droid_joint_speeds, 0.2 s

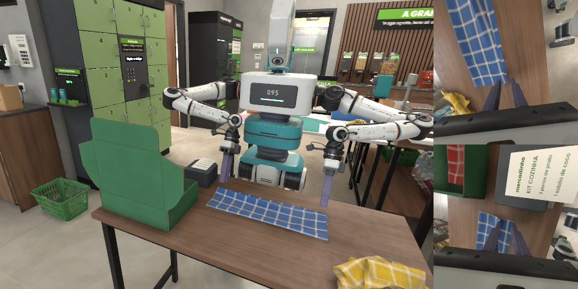R joints 86 37 -113 138 44 -83 18, 363 -127 48, 42 1 -91, -91 -2 -42, 30. L joints 42 75 -65 142 48 -78 155, 345 273 46, 32 0 -95, -95 5 -32, 27. Torso joints 403. Base. Camera 1186 205 558, -85 -38 -36, -42 91 2

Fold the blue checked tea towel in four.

[0.15, 0.08, 0.26, -0.04, 0.85, 0.10, -0.30, 0.77, 0.28, -0.16, 0.16, -0.14, 0.83, -0.45, -0.35, 0.79, 0.000, 0.000, 0.000, 0.00]
